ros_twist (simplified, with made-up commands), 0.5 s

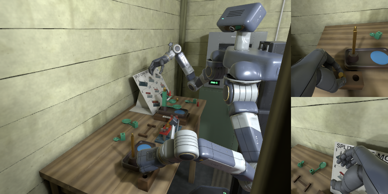R 456 -301 281, 6 70 -71, 100 -9 0, 44, tips 15 17 124, 21 76 126, 4 77 126, -12 77 122, -27 79 109. L 417 370 73, 3 -50 -87, -100 -5 0, 3, tips 15 -31 124, 16 -55 125, 7 -44 67, -10 -40 59, -21 -39 53. Base. Camera 341 925 547, 14 -93 -34, -99 -15 -1

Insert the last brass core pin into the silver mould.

right_twist: {linear: {x: 0.000, y: 0.000, z: 0.000}, angular: {x: 0.00, y: 0.00, z: 0.00}}
right_gripper: {position: 0.044}
right_thumb: {thumb_x: 0.000, thumb_y: 0.000, thumb_z: 0.000}
right_index: {index_x: 0.000, index_y: 0.000, index_z: 0.000}
right_middle: {middle_x: 0.000, middle_y: 0.000, middle_z: 0.000}
right_ring: {ring_x: 0.000, ring_y: 0.000, ring_z: 0.000}
right_little: {little_x: 0.000, little_y: 0.000, little_z: 0.000}
left_twist: {linear: {x: -0.022, y: -0.083, z: 0.127}, angular: {x: 0.00, y: 0.01, z: -0.23}}
left_gripper: {position: 0.000}
left_thumb: {thumb_x: 0.000, thumb_y: 0.000, thumb_z: 0.000}
left_index: {index_x: 0.000, index_y: 0.000, index_z: 0.000}
left_middle: {middle_x: 0.000, middle_y: -0.002, middle_z: -0.008}
left_ring: {ring_x: -0.002, ring_y: -0.003, ring_z: -0.004}
left_little: {little_x: -0.002, little_y: -0.004, little_z: -0.004}
cmd_vel: {linear: {x: 0.000, y: 0.000}, angular: {z: 0.000}}
